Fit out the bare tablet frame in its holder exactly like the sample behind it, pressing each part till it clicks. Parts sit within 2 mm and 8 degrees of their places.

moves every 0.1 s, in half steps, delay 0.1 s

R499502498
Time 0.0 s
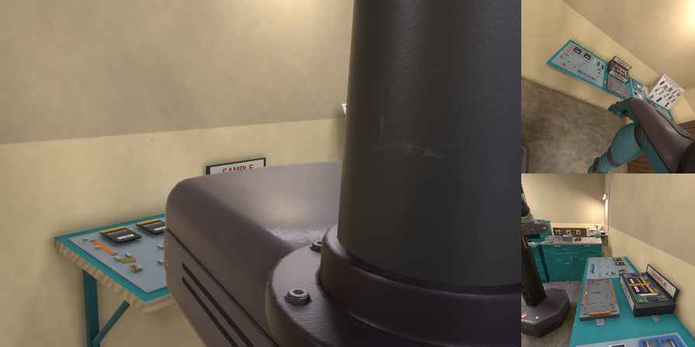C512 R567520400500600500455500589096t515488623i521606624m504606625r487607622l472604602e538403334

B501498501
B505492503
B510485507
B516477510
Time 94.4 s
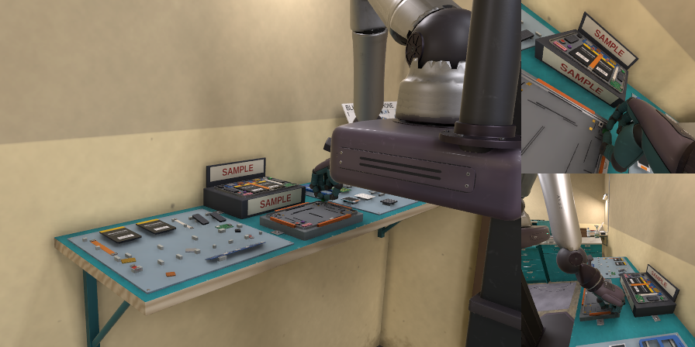C512 R545581550500600500438500578000t518536607i519555608m507544565r490541558l478541552e554448500

R499500496
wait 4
R500498498
hold
hold
R500500498502502500500
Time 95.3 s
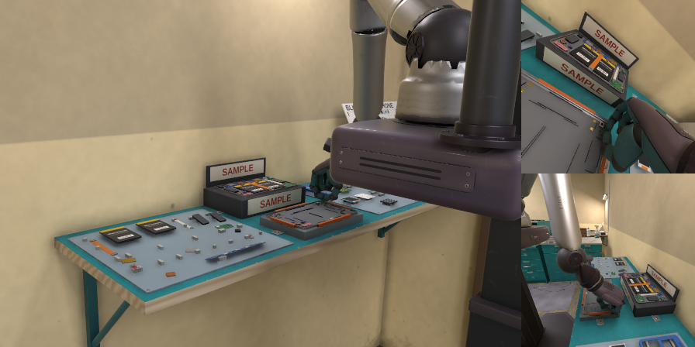C512 R545581550500600500438500578000t518536607i519555608m507544565r490541558l478541552e554448500

R501504496502504500500
R501508496
R500508498500504500500
R500504498500502500500
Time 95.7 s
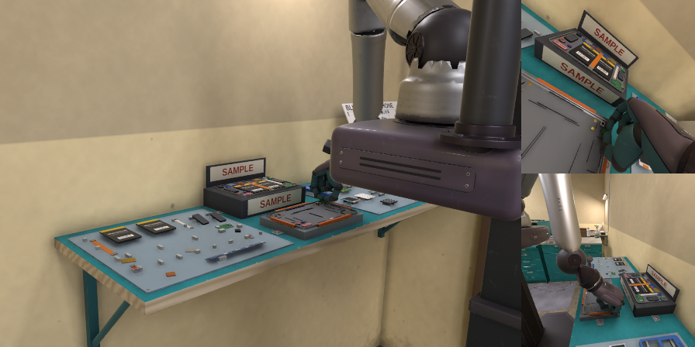C512 R545582550500600500439500580000t518536607i519555608m507544565r490541558l478541552e553449501

hold
hold
Rt500503499i501497498r500501500
Rt500501499i500499499
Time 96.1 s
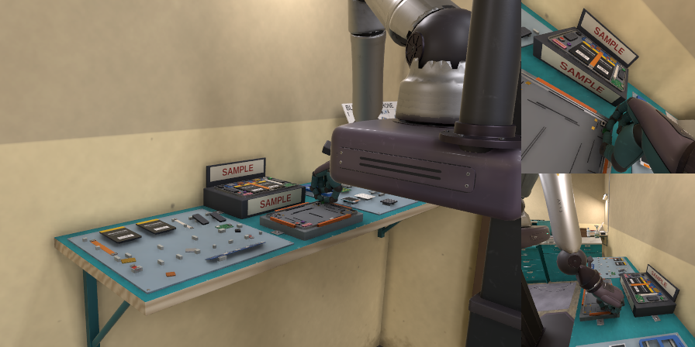C512 R545583550500600500440500580000t518536607i519555608m507544565r490541558l478541552e553449501

Rt500499500i500501500r500499500
Rt500496500i499503500r500499500
Rt500495501i499504500
Rt500498500i499505500m500499503r500500502l500499502
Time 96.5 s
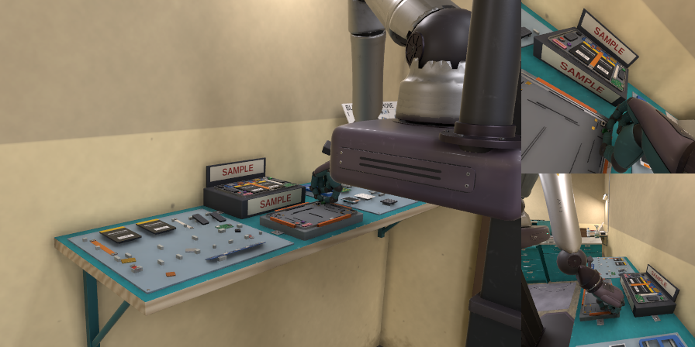C512 R545583550500600500440500580001t518534606i518557608m507544565r490541558l478541552e553449501

Rm500500506r500499504l501498503
Rm500500506l500498505
Rm500500506
Rm500500502r500500502l500500503
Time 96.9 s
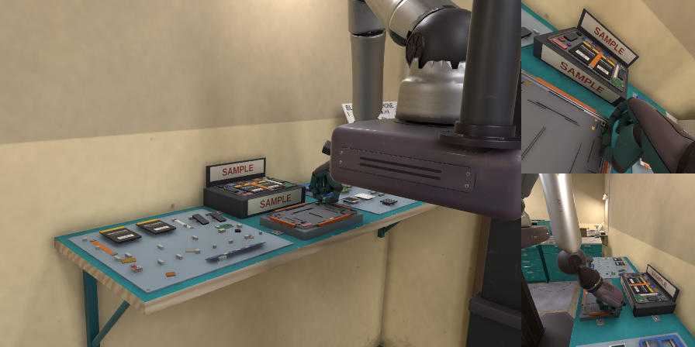C512 R545583550500600500440500580004t518533606i518561608m507544571r490540562l478539557e553449501

R500496498m500500502r500500502
R500492498m500500502r500500502l501500502
R500486498r500500502
R500478498r500500502
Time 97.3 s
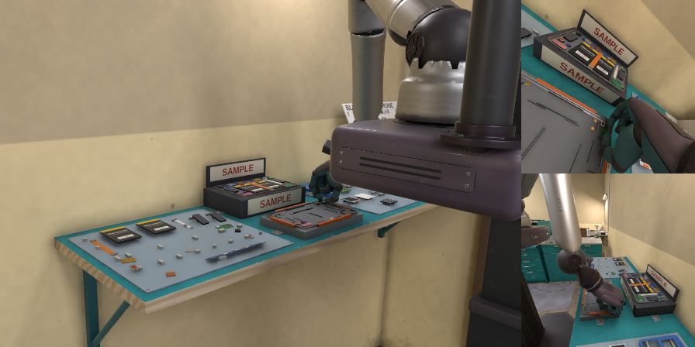C512 R545582550500600500440500580004t518533606i518561608m507543574r490540564l479539559e553448500

R500474498r500500502
R500478498
hold
hold
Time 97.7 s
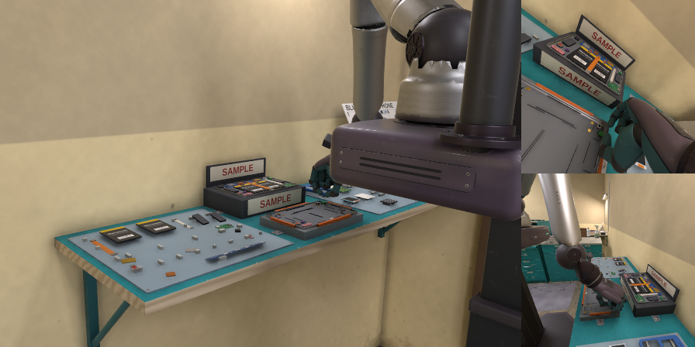C512 R545578550500600500440500580004t518533606i518561608m507543574r490540566l479539559e554445499

hold
R500504498t500499500i500501500
R500510498500498500500
R503514497
R503516497
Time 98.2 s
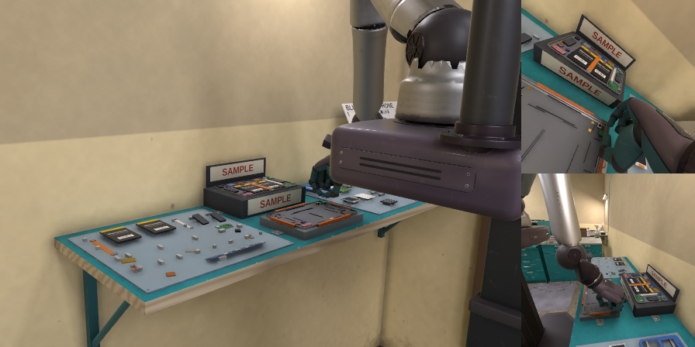C512 R545580550500600500439500579005t518532606i518562608m507543574r490540566l479539559e554446500

R503514497500498500500
R500514498
R500512498
R500510498
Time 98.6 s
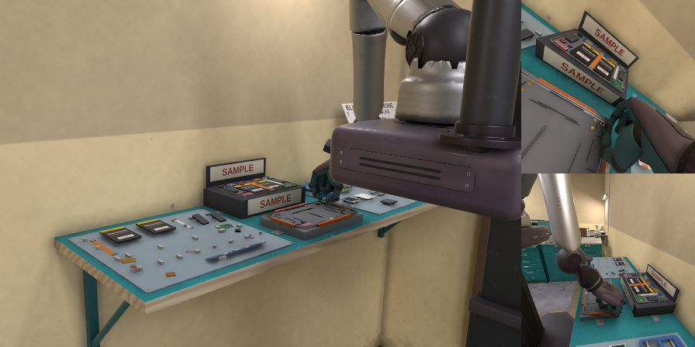C512 R545582550500600500438500579005t518532606i518562608m507543574r490540566l479539559e554449501

R500506498
hold
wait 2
Rt500505500i501495500
hold
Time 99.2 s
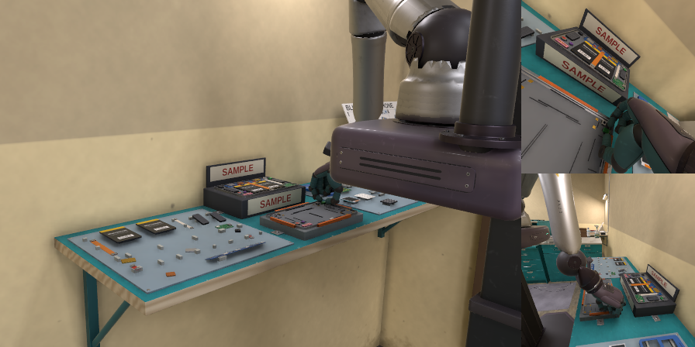C512 R545583550500600500438500579005t518532606i518562608m507543574r490540566l479539559e554449501

Ri501495500
Ri500495500
Ri500495500
Rt500497499i500499499
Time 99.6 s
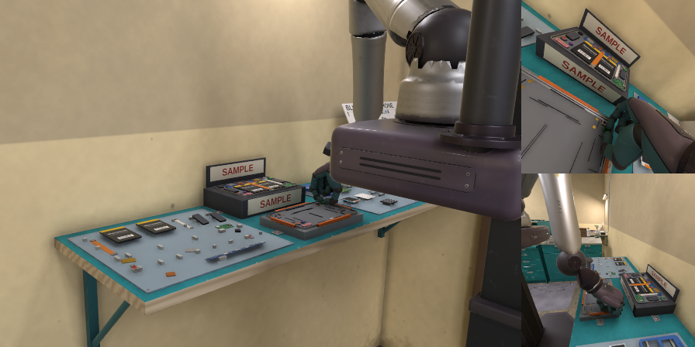C512 R545583550500600500438500579000t517537607i519556609m507543574r490540566l479539559e554449501

Rt500500498i500498497m500500498r500501499l500500499
Rm500500497r500500497l501500497
R500498498500498500500t500502499i500497498m500500497
R500498498500492500500m500500497r500500497
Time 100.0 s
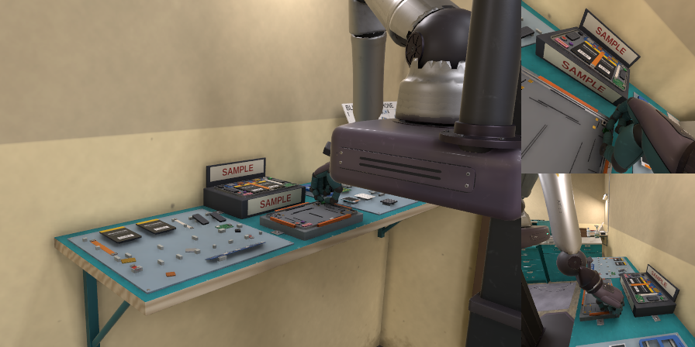C512 R545583550500600500438500579000t517536605i519555607m507543572r490540564l479539558e554449501

R500498498500488500500m500500497r500500497l500500498
R500498498500486500500m500500497
R500500498500488500500m500500497r500501498l500501498
Rr500501498
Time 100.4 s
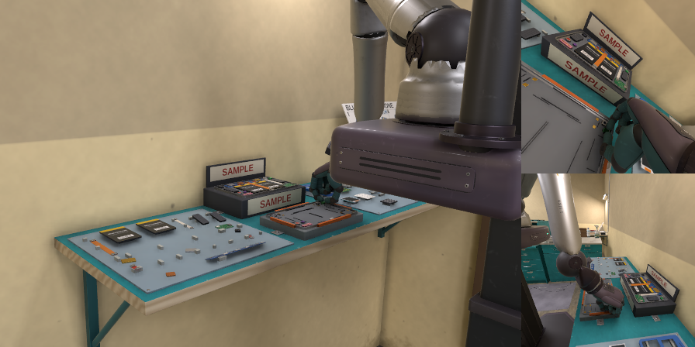C512 R545583550500600500433500575000t517536605i519555607m507543569r490540561l479539555e555450502

Rm500501498
R500498498r500501499l500501499
Ri501497499
hold
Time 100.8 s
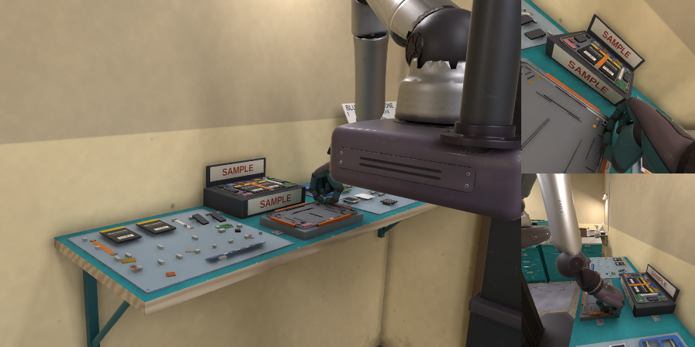C512 R545583550500600500432500573000t517536605i519555607m507544566r490541559l479540554e555450502

hold
Rt500501500i500499500
Rt500500499i499500500
Rt500498500i499503500
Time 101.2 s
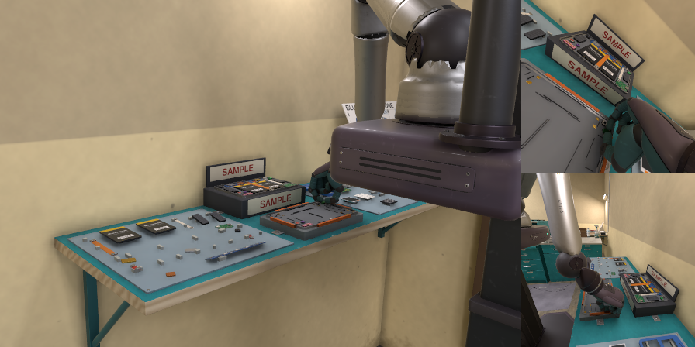C512 R545583550500600500432500573000t517536606i519555608m507544566r490541559l479541554e555450502

Rt500495501i499505499
Rt500497501
Ri499504500m500500502r500500502l500499502
Rm500499505l500498503
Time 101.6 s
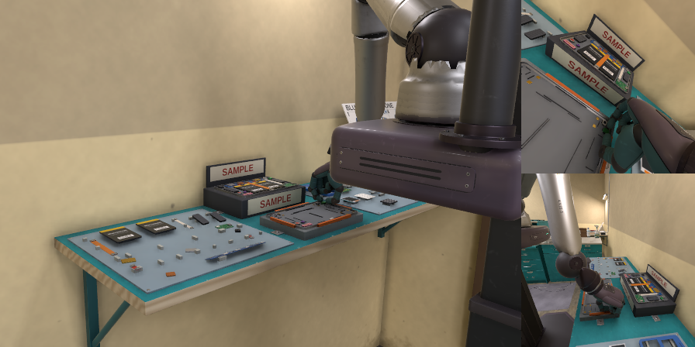C512 R545583550500600500432500573005t517532606i518559607m507544566r490541559l479541554e555450502

Rm499500506
R500496498m499499505r500500502l501499503
R500490498m500500502
R500482498m500500502r500500502
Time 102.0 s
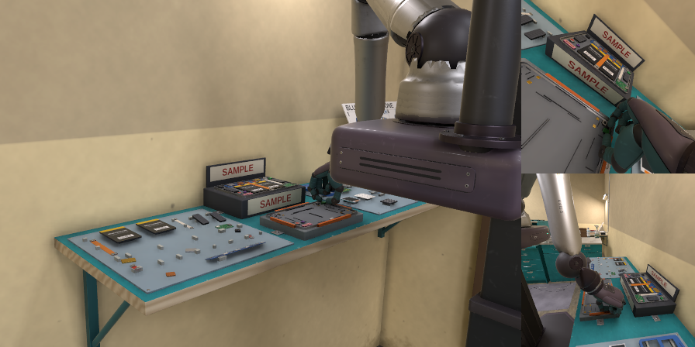C512 R545583550500600500432500573005t517532606i518561607m506543572r490541562l479539557e555449501

R500474498r500500502l500500501
R500474498l500500501
Rr500500502
Rl500501501
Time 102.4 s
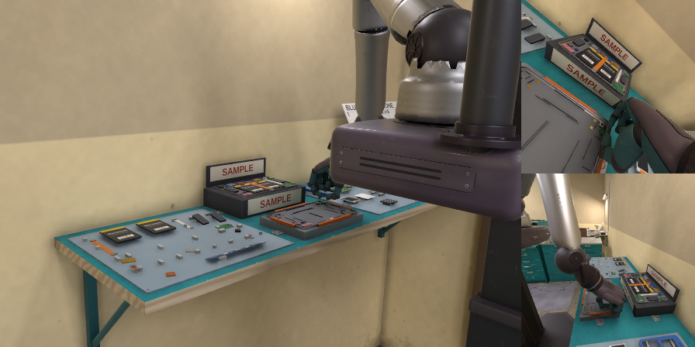C512 R545580550500600500432500573005t517532606i518561607m506544574r490541564l479539559e556447500

Rr500499501
hold
Rr500499501
Rt500505500i500495500
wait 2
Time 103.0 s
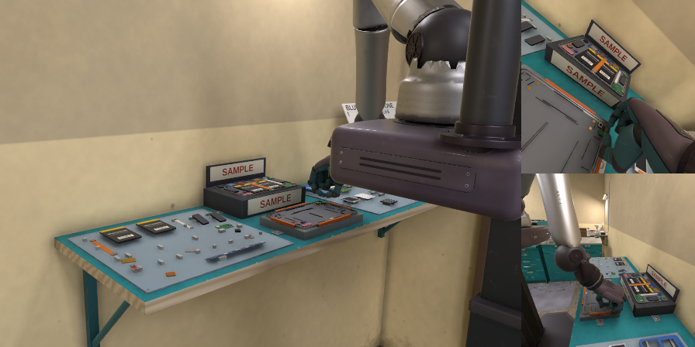C512 R545579550500600500432500573002t517534606i518559608m506544574r490540566l479539560e556446500

Ri500495500
Ri500495500
Rt500501500i501495500
Rt500502500
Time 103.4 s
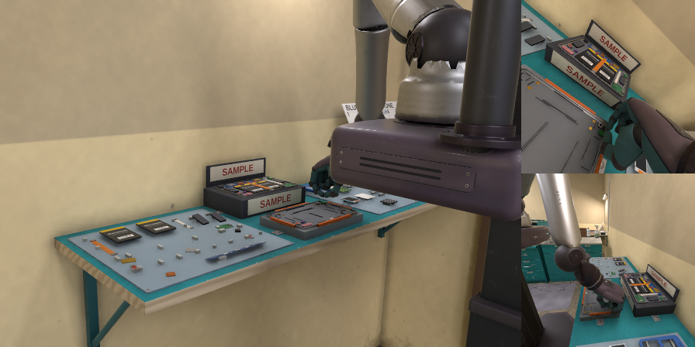C512 R545579550500600500432500573000t517538606i519554608m506544574r490540566l479539560e556446500

Rt500503500
Rt500504500i500499500
R500500498t500504500
R500502498t501503498i501496498r500500499
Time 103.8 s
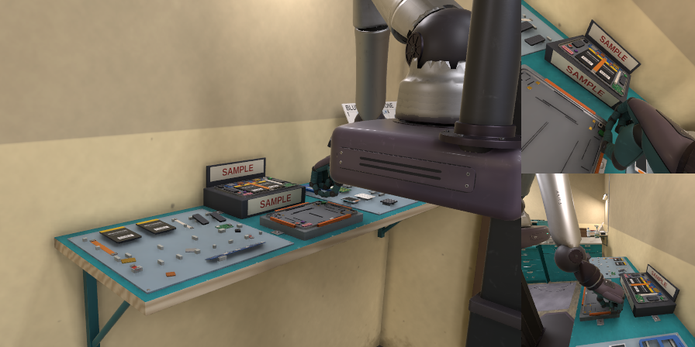C512 R545579550500600500432500573000t517540606i519552608m506544574r490540566l479539560e556446500

R500504498t501501499i501496498m500500497r500500497l500500498
R500504498
R500504498t500502499i500497498m500500497r500500497l500500497
R500504498m500500497r500500498
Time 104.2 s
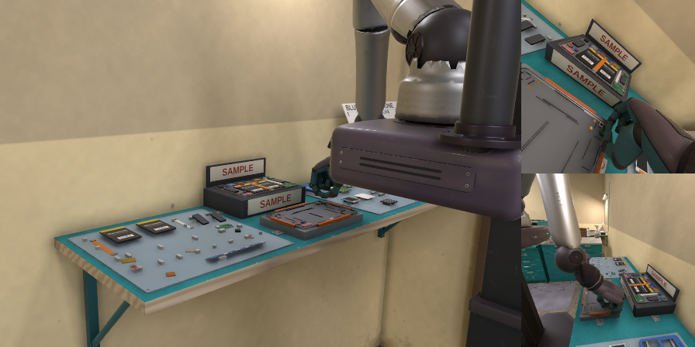C512 R545580550500600500432500573000t518540606i520551608m506544571r491540564l479539558e556447500

R500504498r499501498l500501498
R500504498m500500498
R500504498r500501499
Rl501500499
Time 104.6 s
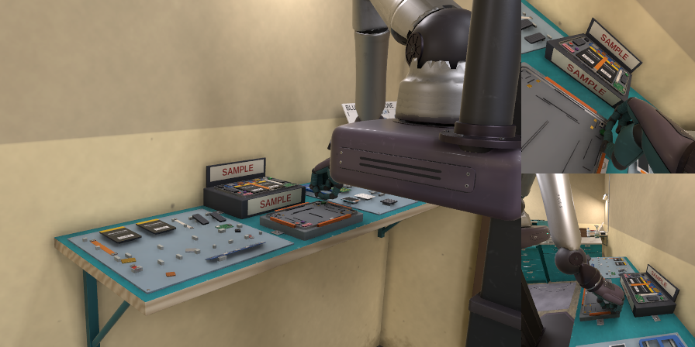C512 R545581550500600500432500573000t517540606i519551608m506544569r490541561l478540556e556448501

Rt500502499i500498499
Rr500500499
Rt500501499
hold
Ri501499499
hold
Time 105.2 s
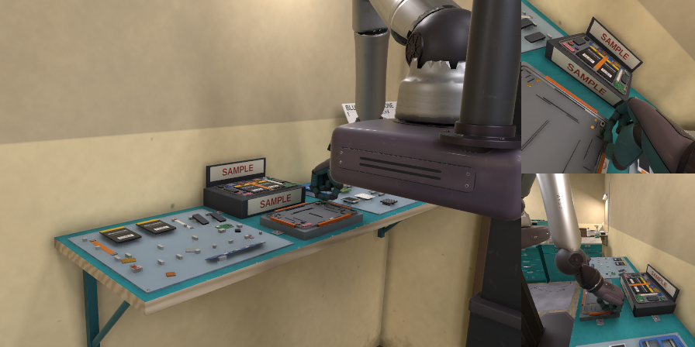C512 R545581550500600500432500573000t517539606i519551608m506544568r490541560l479540555e556448501

R500500498
R501504496i500498499
R501506496
R501506496
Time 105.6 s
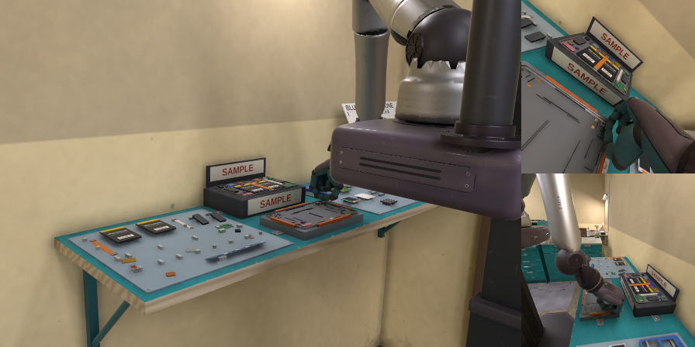C512 R545582550500600500432500573000t517539606i520551608m506544568r490541560l479540555e555449501

R500510498
R500516500t501502499
R500522500
R502530499t502512493i502489493
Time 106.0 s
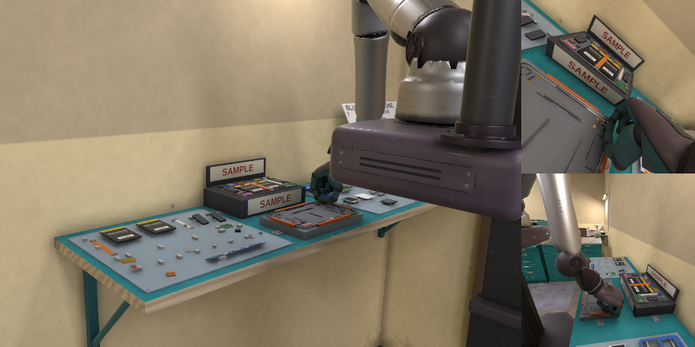C512 R545583550500600500432500573000t517539605i520550606m506544568r490541560l479540555e555450502

R503532497t504522485i504482486m500500499
Rt505528479i505477480m500500497r499501498l500501498
R503522495t505528481i505477482
R503506495499500498500m500500497r500501497
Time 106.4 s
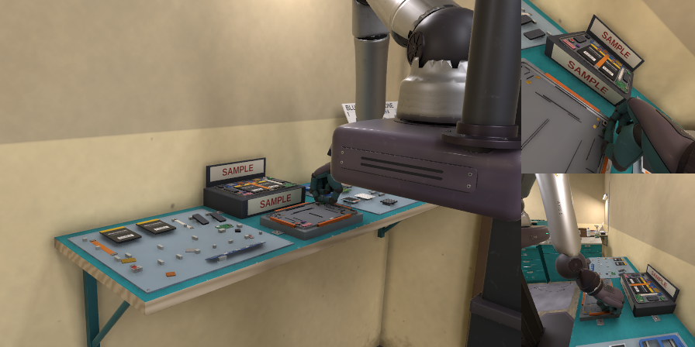C512 R545584550499600501432499573000t517540604i520550605m506544566r490542559l479541553e556451502

R503498497m500501498l500500498
R502496500i506476480m500501498r500501498
R503486503t506526478i506476478m500501498
R501466502t506527478l500501499
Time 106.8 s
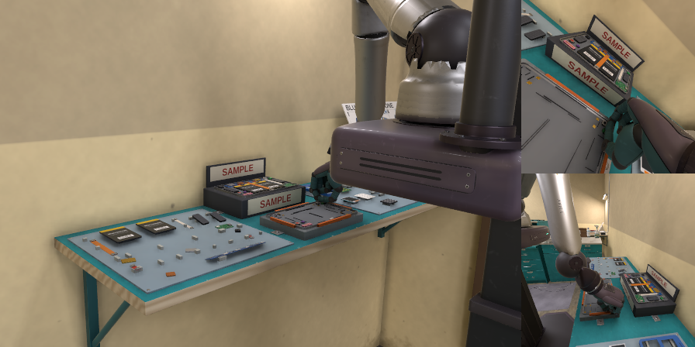C512 R545583550500600500432500573000t517542606i519551607m506545563r490542557l478541552e556450501

R502458500t506526479i506476479r500501499
R501468496t506526478
Rt505522482i505479482
Rt504520485i504481485m500500501r500500501l501499501
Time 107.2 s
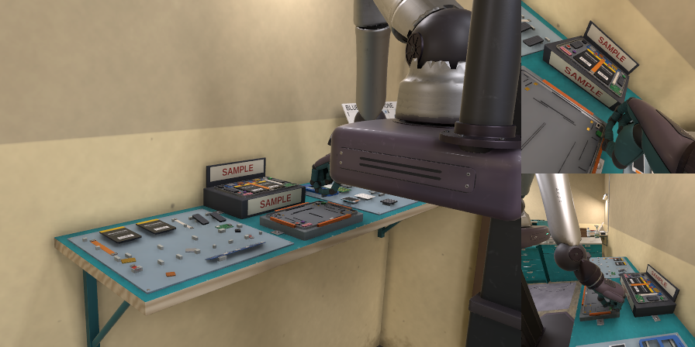C512 R545578550500600500432500573000t517542606i519551607m506545563r490543556l478542551e556445499

R500498498t504520484m500500502r500499501
Rt505521484i505480484
Rt504519486i504482486m500501498r499501498l500501499
Rt504516488i504485488r499501498l500501498
Rt503513490i503488491r500501498
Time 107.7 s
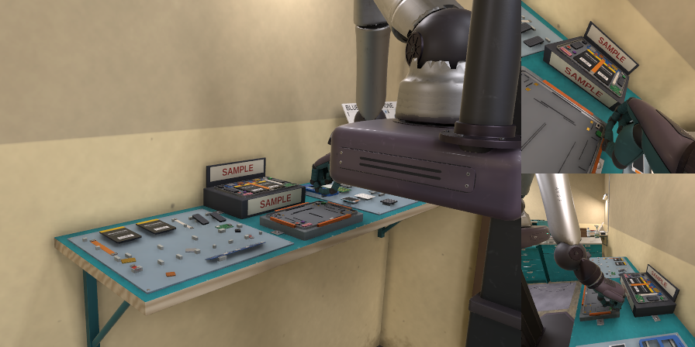C512 R545577550500600500432500573000t517542606i519551607m506546562r490543556l478542551e556445499

Rt502510492i503491493m500501497r500501498l500501498
Rt502507494i502493495m500500498
R491492494500506500500t501502496i501500497m500499500r500499500l500499500
R481482487500514500500t498488501i499515501m500499504r500497505l501499503
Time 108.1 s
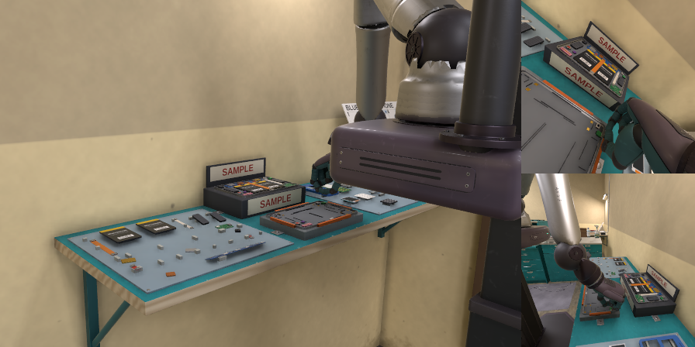C512 R545577550500600500432500573000t517541605i519550607m506546560r490544554l478543549e556445499

R457478473500530500500t498477502i497527502m500497512r500497508l502496509
R436480459500546500500t499475502i497526502m500498512l501498507
R417488444500560500500t499484500i498515500
R408494438500568500500t500494499m500501504r500500502l500500502
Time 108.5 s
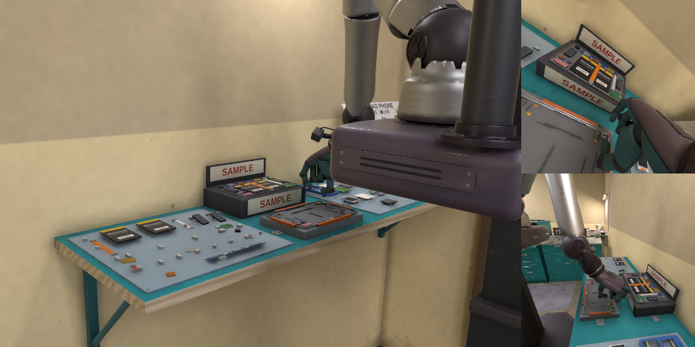C512 R537574546500600500447500585026t516519607i517576608m506543572r490541562l479539556e550441495

R405498435500574498500r500500502l500499502
R405500435500576498500t501500500i500499500m500500501r500500502l500499502
R402502437500576498500r500500502l500500502
R404504437502574499500r500500502
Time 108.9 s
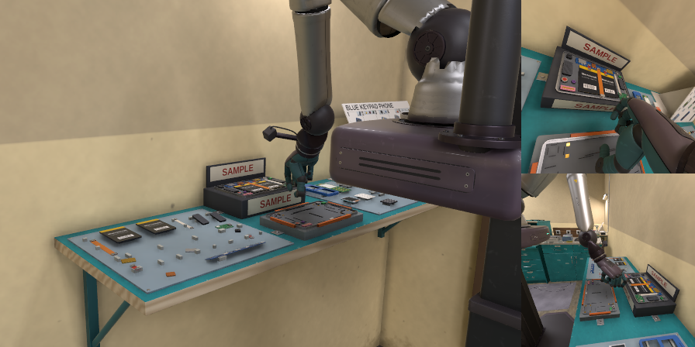C512 R519575534501600499492501600029t516516607i517578608m506544574r490541564l478539559e512442474

R402506439502574500500
R400506438502574500500
R394508437502576500500t500501500i500499500
R390508436502576500500e423656296
